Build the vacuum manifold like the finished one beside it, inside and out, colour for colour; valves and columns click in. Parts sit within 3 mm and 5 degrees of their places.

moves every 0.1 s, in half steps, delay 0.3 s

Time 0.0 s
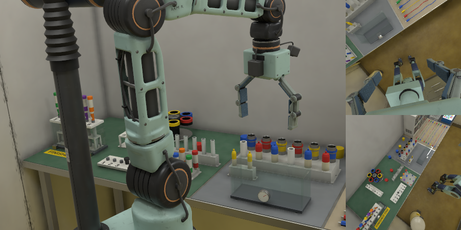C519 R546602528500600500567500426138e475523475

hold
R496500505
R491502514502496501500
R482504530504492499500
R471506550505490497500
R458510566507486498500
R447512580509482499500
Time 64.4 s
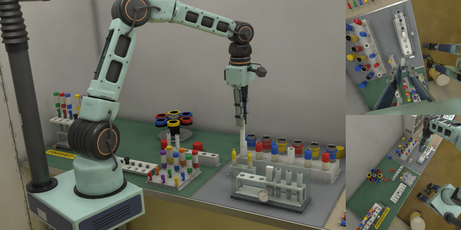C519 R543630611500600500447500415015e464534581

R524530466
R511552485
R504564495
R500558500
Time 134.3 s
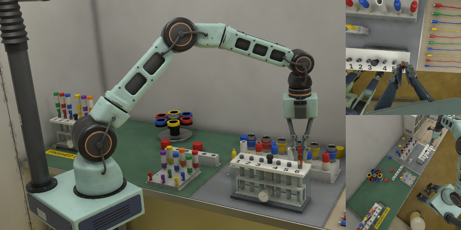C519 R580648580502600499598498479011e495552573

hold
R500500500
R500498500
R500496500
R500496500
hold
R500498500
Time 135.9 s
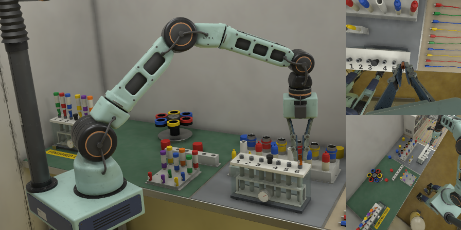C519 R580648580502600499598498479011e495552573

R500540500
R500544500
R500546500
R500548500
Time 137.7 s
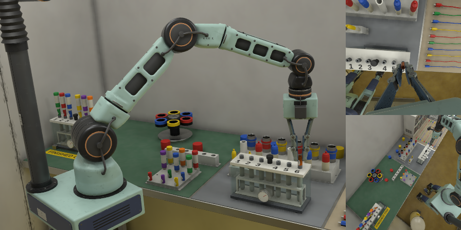C519 R580649580502600499598498479011e495552573

hold
R500498500
R500496500
R500494500
R500494500
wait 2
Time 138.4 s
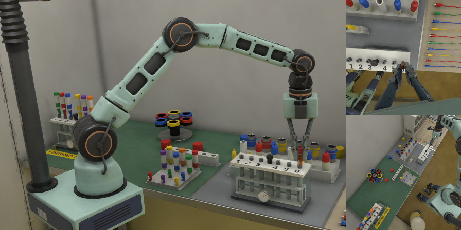C519 R580648580501600499598499479011e495552573

hold
R500502500
R500506500502498501510
R500504500502498501508
hold
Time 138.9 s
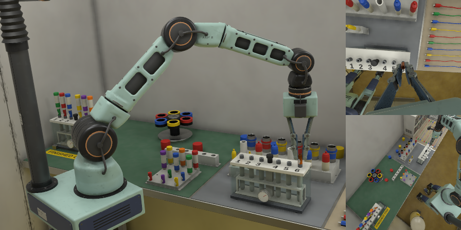C519 R580648580502600499598498479011e495552573

hold
hold
hold
hold
R500492500
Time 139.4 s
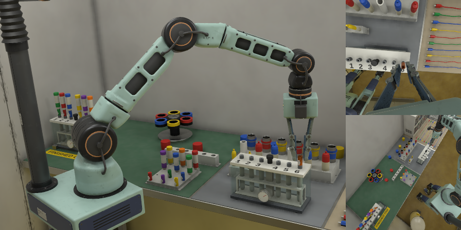C519 R580648580502600500598498480020e495552573

R498478499
R496462501
R491452503500500500510e484486505
R480458510
R462476519
R443494528499502502500
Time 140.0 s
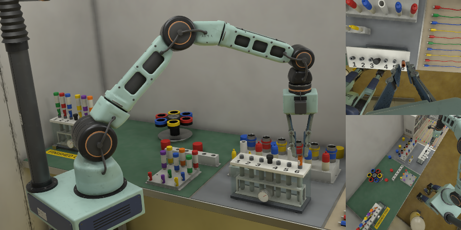C519 R580644580502600500598498480020e494550572

R426508535
R414516539
R406518543
R406518543
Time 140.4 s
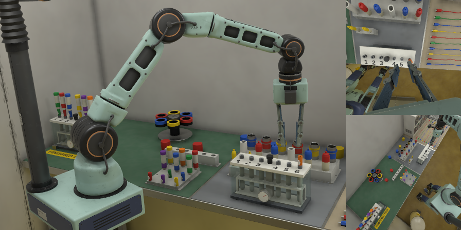C519 R572638583501600500598499479030e486544574

R406518543
R406518543499502502500
R406518543
R406518545
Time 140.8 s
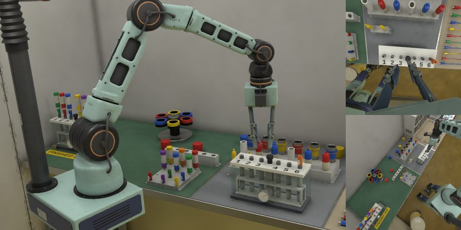C519 R552642592502600500598498479030e472536574

R406518545
R406516543
R406516543
R406518545501502503500
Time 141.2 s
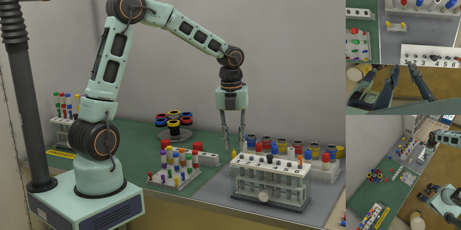C519 R533645601501600499598499478030e460530573

R406518543
R406518543
R406518543
R406518545
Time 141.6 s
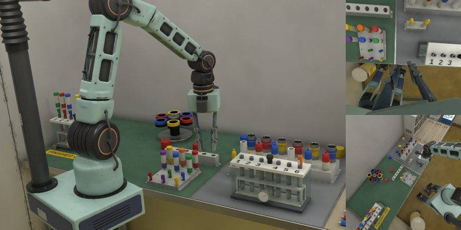C519 R509650612501600500597499477030e451527570

R409520542
R423532536
R436544530
R455558521
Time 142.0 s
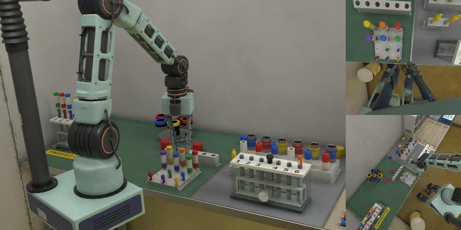C519 R488654621501600500597499477030e445526570

R475564513e507518555
R487556506
R497540503
R501522498
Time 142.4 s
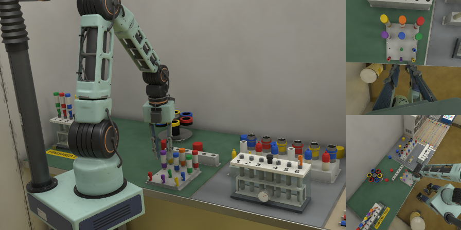C519 R473663627501600500597499477030e444528576

R501508498
R500502500500502500500
R500500500
hold
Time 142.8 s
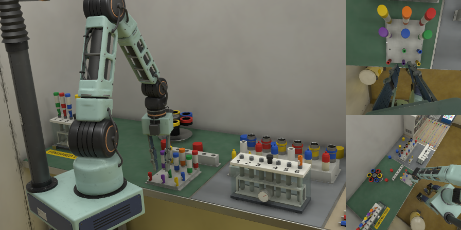C519 R472672628500600500597500477030e446531584

hold
R500504500
R500512500
R502522501
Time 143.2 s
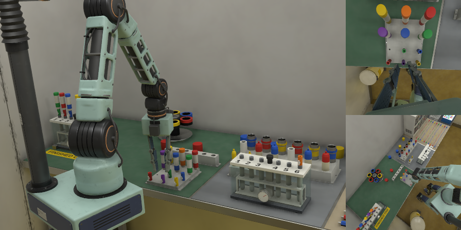C519 R472673628500600500597500476030e446531584

R502528501
R502528501
R502522501
R500512500
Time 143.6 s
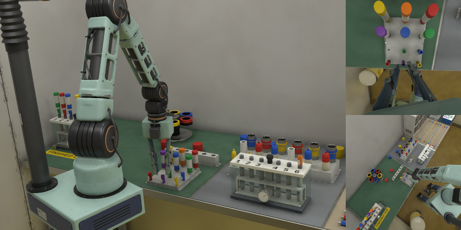C519 R472676628500600500597500476030e447532587

R500504500
R500502500
hold
hold
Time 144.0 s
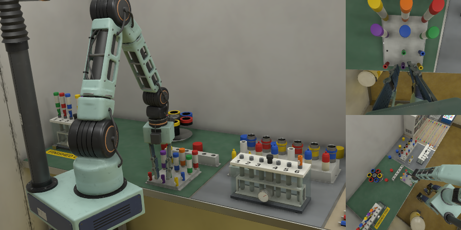C519 R472680628500600500597500476030e449534590

R500500500500500500470
hold
hold
hold
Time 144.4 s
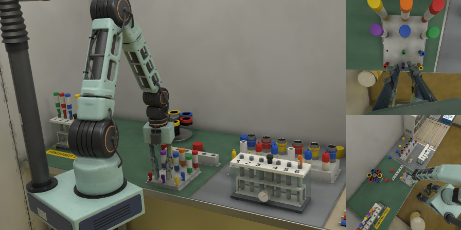C519 R472680628500600500597500476029e449534591

hold
hold
hold
hold
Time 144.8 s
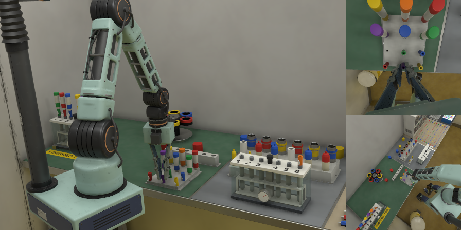C519 R472680628500600500597500476012e449534591

R498490499
R498478499
R500458500
R503442499
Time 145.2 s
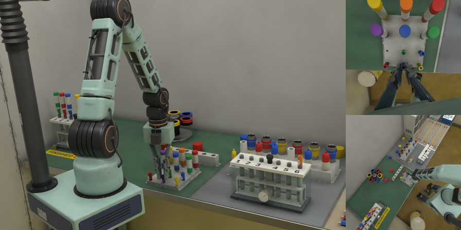C519 R472680628500600500597500476011e449534591

R510424495
R520412492
R537412485
R552422477
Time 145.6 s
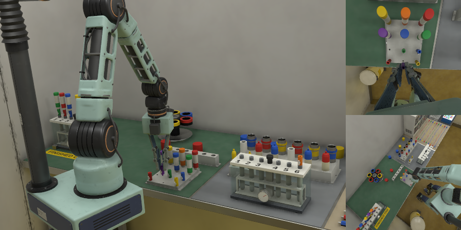C519 R472670628500600500597500476011e446530583

R569440468
R583456464
R591470460
R593480459500498500500
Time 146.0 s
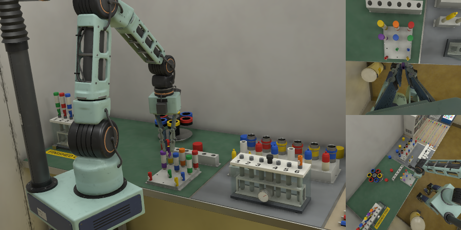C519 R482651624500600501597500476011e442525569

R591484458
R591484458
R593482459
R593484459
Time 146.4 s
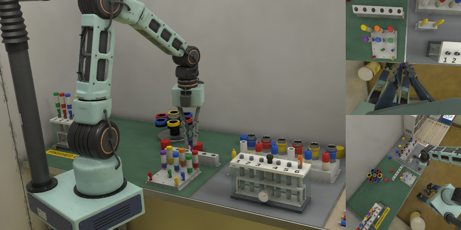C519 R502645615499600500597501477011e446525567

R591484458
R594484457
R593482459499498497500
R593482459
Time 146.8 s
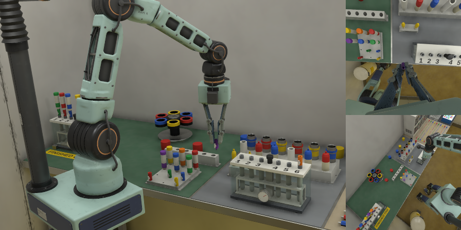C519 R522641606499600500597501477011e453528570

R591484458
R591484458e555528513
R591484460e557532512
R588484461
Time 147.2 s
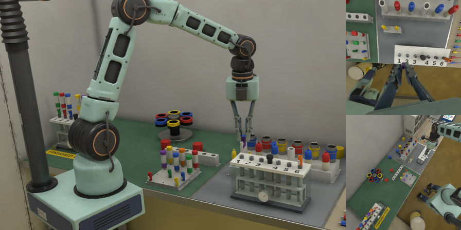C519 R543637597500600500598500478011e464532573

R579492463
R567502469501498498500
R549520478
R532536485
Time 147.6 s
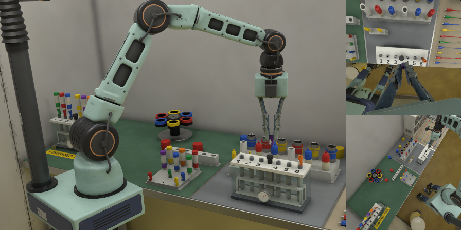C519 R563634588500600500598500478011e478539575

R516540495
R507534498
R500522500
hold
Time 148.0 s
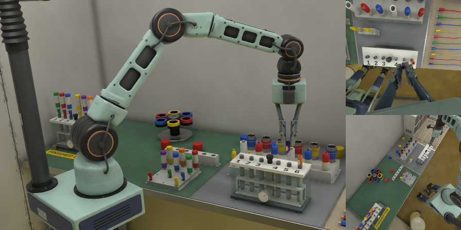C519 R573639584500600500598500479011e488546575

hold
hold
hold
R500506500
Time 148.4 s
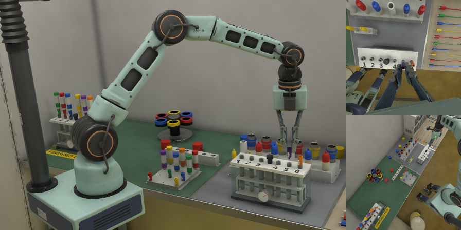C519 R573643584500600500598500479011e489547575

R499512502501500498500
R499516502
R499516502499500497500
R500518500
R500520500
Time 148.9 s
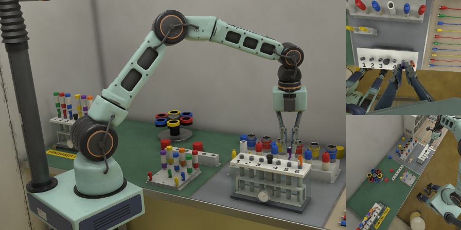C519 R573644584501600500598499479011e489547575

R500522500
R500524500
R500534500
R500542500
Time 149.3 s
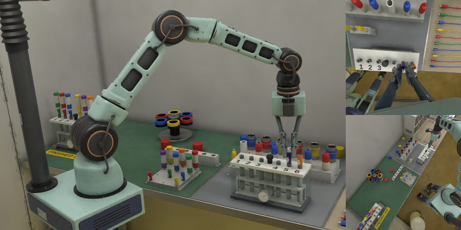C519 R573648584502600499598498479011e489548576

R500548500
R500550500
R500552500
hold
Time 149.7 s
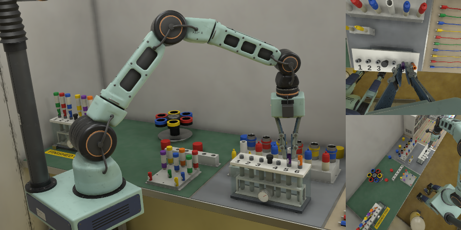C519 R573649584503600500598497479011e490548576

hold
R500532500
R500512500
R500502500
R500494500
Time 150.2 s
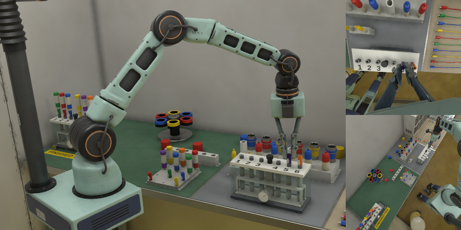C519 R573649584504600500598497479011e490548576

R500492500
hold
hold
hold
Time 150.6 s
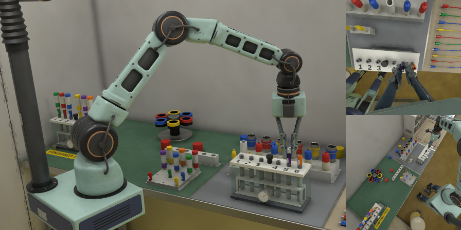C519 R573648584502600500598498479011e489548576

R500498500
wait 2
R500502500
R500506500502500501510
R498504499502500501508
hold
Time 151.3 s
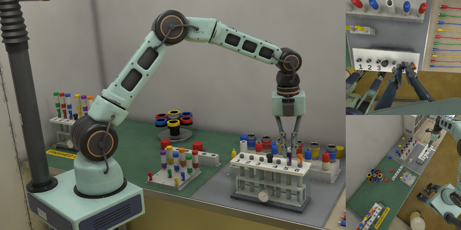C519 R573648584502600499598498479011e489547576

hold
hold
hold
R500490500
R500478500
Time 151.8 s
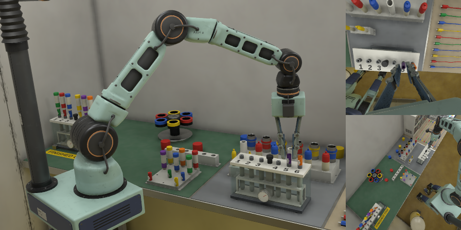C519 R573648584502600500598498479020e489547575

R497460501e488492505
R490450505499500502510
R473458512
R457474517
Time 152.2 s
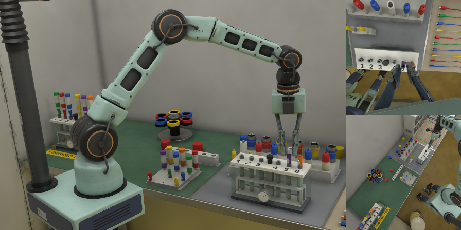C519 R573645584502600500598498479020e489547575

R432490528
R414500537500502500500
R405506541
R400506541
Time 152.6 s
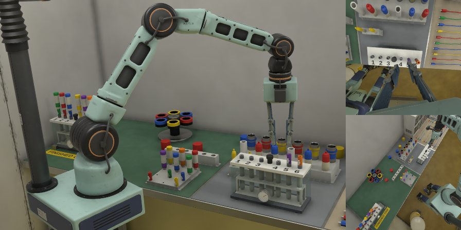C519 R565637587502600500598498479030e482542576

R400506541
R400506543
R400506543499502504500
R400506541
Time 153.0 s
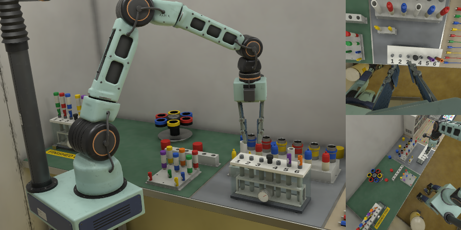C519 R544638596502600500598498478030e467533574

R397506545
R400506543
R402512542
R404520543501502503500
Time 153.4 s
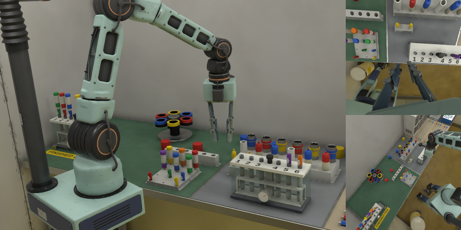C519 R522639605502600499597498477030e454528570

R407534539
R415550536
R431572530
R448586523
